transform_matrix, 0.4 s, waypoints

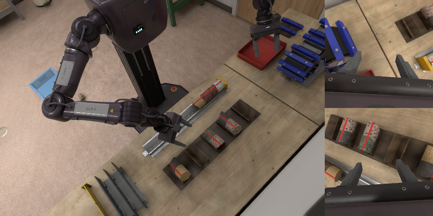R 528 -175 123, 34 41 -84, 45 -86 -24, 74. L 515 335 176, 49 -30 -82, -52 -85 0, 75. Base. Camera 861 -377 982, -49 22 -84, 64 75 -18
right matrix: 0.823 0.453 0.342 0.528 0.301 -0.859 0.413 -0.175 0.481 -0.238 -0.844 0.123; gripper: 0.074
left matrix: 0.696 -0.523 0.492 0.515 -0.428 -0.852 -0.300 0.335 0.577 -0.002 -0.817 0.176; gripper: 0.075
base: 0.000 0.000 0.000

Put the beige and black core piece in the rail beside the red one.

right matrix: 0.890 0.063 0.451 0.575 -0.046 -0.973 0.226 -0.272 0.453 -0.222 -0.863 0.117
left matrix: 0.696 -0.523 0.492 0.515 -0.428 -0.852 -0.301 0.335 0.577 -0.002 -0.817 0.176
